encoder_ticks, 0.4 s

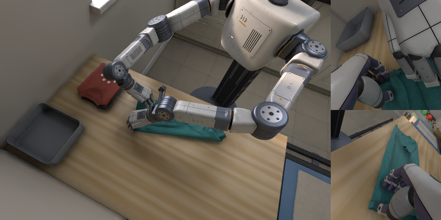R joints 72 12 -61 42 98 -101 -99, 607 -79 818, -2 3 -100, -63 77 3, 33, tips 15 23 124, 21 71 125, 4 70 125, -12 71 121, -27 73 109. L joints 87 19 -101 70 77 -40 22, 689 10 817, 3 -2 -100, -80 60 -4, 22, tips 15 -30 123, 21 -67 125, 4 -68 125, -12 -65 122, -28 -67 109. Torso joints 598. Base. Camera 805 302 1551, -31 -34 -89, -82 56 7
2867,2182,1349,2531,3168,902,921,33,15,23,124,21,71,125,4,70,125,-12,71,121,-27,73,109,3034,2269,900,2847,2923,1592,2300,22,15,-30,123,21,-67,125,4,-68,125,-12,-65,122,-28,-67,109,598,0,0,2048

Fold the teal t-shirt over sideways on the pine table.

2866,2178,1348,2522,3168,902,916,24,16,28,124,21,67,125,4,65,125,-12,66,121,-27,68,109,3032,2268,900,2843,2926,1592,2296,4,17,-45,120,20,-57,123,4,-61,124,-12,-61,122,-28,-64,109,598,0,0,2048
